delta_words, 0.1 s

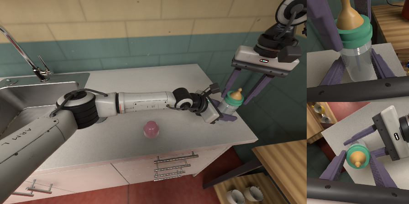R 301 294 305, 0 100 0, -88 0 48, 61. L 321 387 308, 88 45 15, 17 0 -99, 59. Base. Camera 434, 0 72 69, 100 0 0

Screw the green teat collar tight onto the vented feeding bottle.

R down 1 cw 26 close 10 L right 0 tipaway 0 close 11 B500500500
